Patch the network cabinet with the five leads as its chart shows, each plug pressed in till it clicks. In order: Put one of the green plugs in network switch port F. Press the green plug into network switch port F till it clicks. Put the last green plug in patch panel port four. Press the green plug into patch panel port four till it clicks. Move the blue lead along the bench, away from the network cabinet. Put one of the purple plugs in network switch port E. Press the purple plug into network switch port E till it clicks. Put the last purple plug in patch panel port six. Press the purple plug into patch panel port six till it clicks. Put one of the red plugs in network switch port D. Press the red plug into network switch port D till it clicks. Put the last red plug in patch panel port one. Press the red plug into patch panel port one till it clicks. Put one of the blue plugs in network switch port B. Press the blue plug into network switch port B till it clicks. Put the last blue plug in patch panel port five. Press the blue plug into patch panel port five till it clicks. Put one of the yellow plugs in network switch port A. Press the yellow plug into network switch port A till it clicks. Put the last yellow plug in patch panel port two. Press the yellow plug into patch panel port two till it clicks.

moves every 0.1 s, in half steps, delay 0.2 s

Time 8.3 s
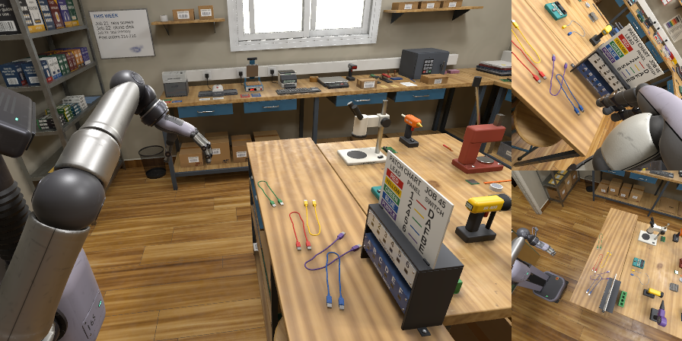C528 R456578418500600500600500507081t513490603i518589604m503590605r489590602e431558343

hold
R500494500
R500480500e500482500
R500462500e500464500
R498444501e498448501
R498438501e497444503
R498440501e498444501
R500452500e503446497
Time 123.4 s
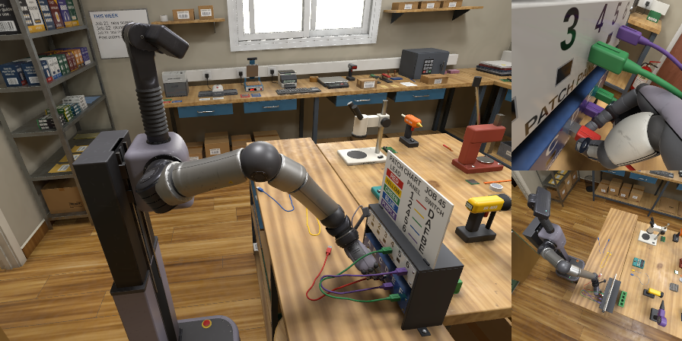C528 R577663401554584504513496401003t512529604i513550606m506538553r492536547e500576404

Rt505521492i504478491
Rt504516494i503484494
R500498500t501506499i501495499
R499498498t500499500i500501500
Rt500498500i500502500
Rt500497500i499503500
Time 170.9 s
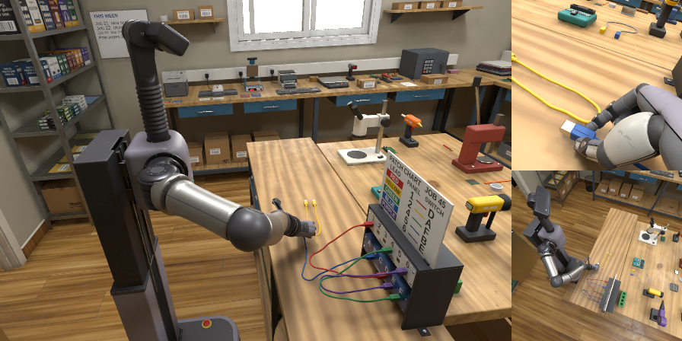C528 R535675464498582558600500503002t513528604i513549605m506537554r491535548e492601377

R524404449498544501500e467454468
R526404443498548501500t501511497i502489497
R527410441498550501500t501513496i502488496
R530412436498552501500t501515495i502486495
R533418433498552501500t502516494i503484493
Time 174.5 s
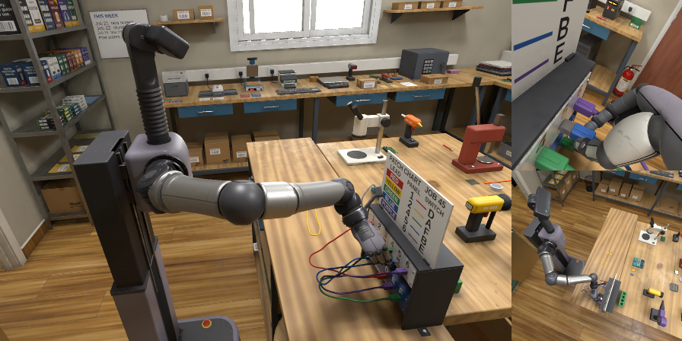C528 R575640392549587498506495400003t513528604i514550606m506538552r491536547e490584378

R515498507t504514496i502487495
R511498507t503515495i502485494
Rt503517493i503483493
R503500503t502519492i503482492
Rt502520492i504481492
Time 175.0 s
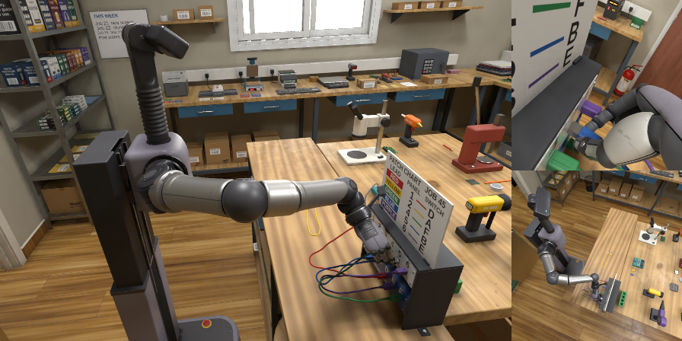C528 R577640392549587498506495400003t514528605i513549605m506538552r491536547e492585380

hold
hold
Rt503529486i506472485m500500501
R503498501t505537478i508465477
R505498502t505538477i509465476
hold
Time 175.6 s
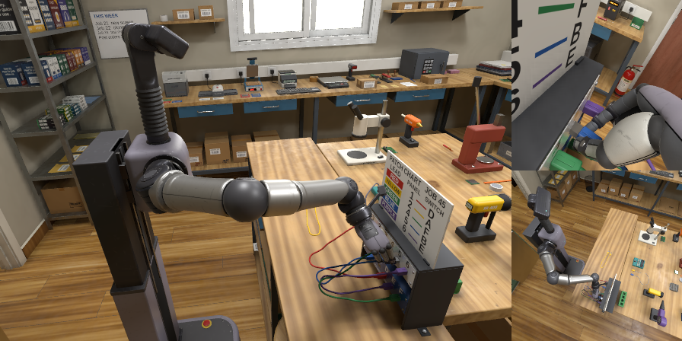C528 R578640393549587498506495400003t514528604i513549605m506538552r491536547e492585380

R506500504
Ri509464476m500500499
R505500502
hold
hold
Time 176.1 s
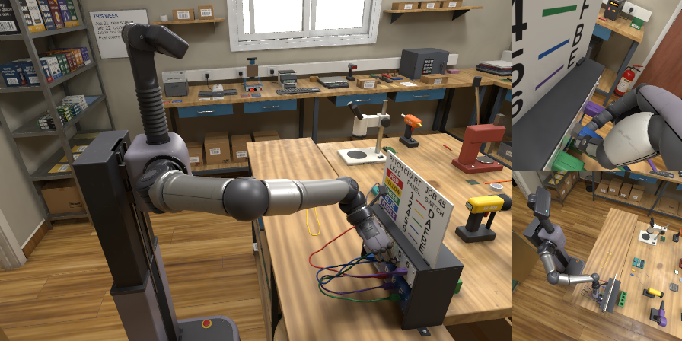C528 R578640393549587498506495400002t514529604i513549605m506538553r491536547e492585381

hold
R501500502t502520492i504479491
R496500501t501500500i500499500
R496500500t500499500i500501500
R496500500t500498500i500502500
R491500499501498497500t500497499i500503499
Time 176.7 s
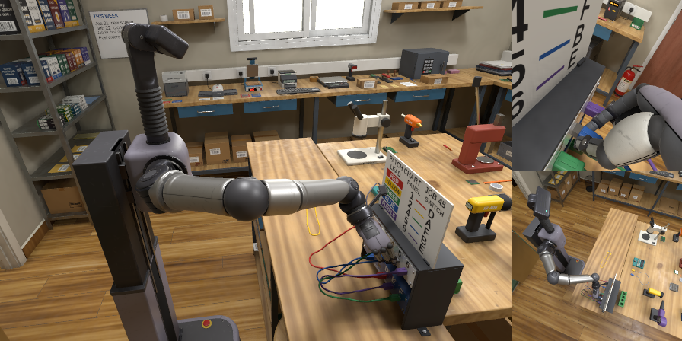C528 R578640393549587498506495400003t514529604i513550606m506538552r491536547e492585381

R487500499502496495500t500494500i500506500m500500502r500499502
R482500496504496492500t499494500m500497504r500498505
R480500497505496492500t499497500i500503500m500499504r500498506
R478502498505496492500m500499506r500499505
R480502497505494492500m500500505r500500504
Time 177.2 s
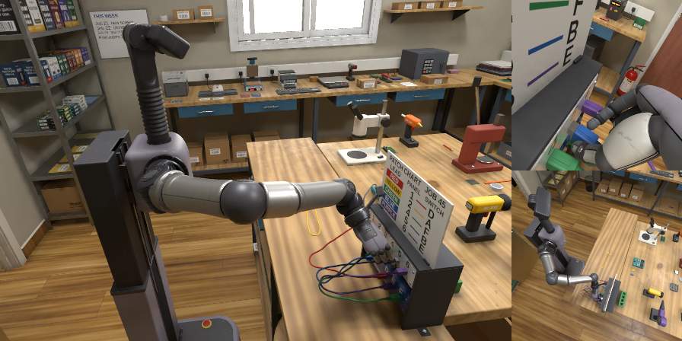C528 R577641392551586500507496400011t514523604i513556606m506537554r491535549e490585378

R480502497505494492500m500500503
R482502496506494493500m500500502
R485500499m500500502
hold
hold
